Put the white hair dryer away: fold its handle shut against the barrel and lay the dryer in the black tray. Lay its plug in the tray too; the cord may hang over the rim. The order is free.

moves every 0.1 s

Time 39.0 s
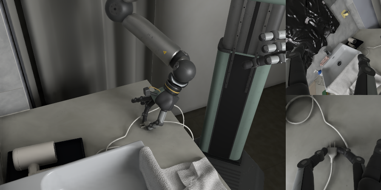C540 R509695450449584480459497591023t500477646i523603629m500517647r477603629e482612508 L564587389402519491508571570126t500575645i523426647m500426647r477426647e674623431

Rt500517494i500496504m500478490r500495504
Rt500524490i500494505m500467483r500494505
Ri500493506m500468483r500494505
Ri500492506r500494505
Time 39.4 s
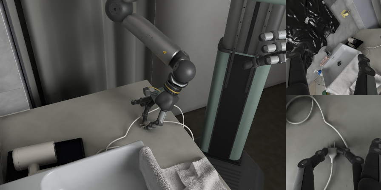C540 R508695450449584480459496591019t500479645i523597634m500515646r477598633e482612508 L564587389402519491508571570126t500575645i523426647m500426647r477426647e674623431

Ri500494504r500494505
Ri500495503r500493505
Ri500495503
Ri500494504
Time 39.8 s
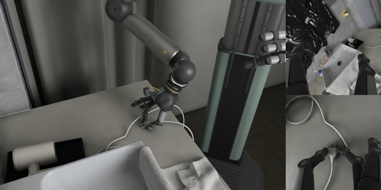C540 R508695450449584480459496591019t500479645i523590639m500515646r477591639e482612508 L564587389402519491508571570126t500575645i523426647m500426647r477426647e674623431

R501495500i500493504r500496502
R502481497i500495503r500496503
R499467493t500519493m500473487r500495503
R488462487500502500500t500518493i500498501m500474488
